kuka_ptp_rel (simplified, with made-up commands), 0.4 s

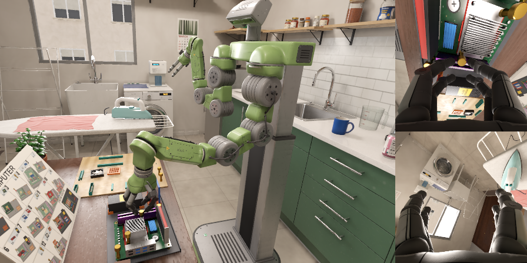R joints 72 -6 96 76 116 152 -3, 222 -631 1237, 24 -75 -62, 74 56 -39, 126, tips 18 -74 147, 18 74 147, -18 74 147, -18 -74 147. L joints 14 -1 60 51 61 -136 -124, 552 268 839, 10 -15 -98, 96 27 5, 22, tips 18 19 147, 18 -19 147, -18 -19 147, -18 19 147. Torso joints 650. Base. Camera 578 986 1381, -28 -90 -34, -96 29 4

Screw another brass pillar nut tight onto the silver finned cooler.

L: PTP_REL {A1 -0.04, A2 0.02, A3 -0.13, A4 0.03, A5 -0.12, A6 0.16, A7 -0.09}
L: GRIP(15.6)
L: SET_thumb({thumb_x 0.0, thumb_y -5.7, thumb_z -0.3})
L: SET_index({index_x 0.0, index_y 6.0, index_z -0.1})
L: SET_middle({middle_x 0.0, middle_y 4.7, middle_z 0.3})
L: SET_ring({ring_x 0.0, ring_y -5.3, ring_z -0.1})
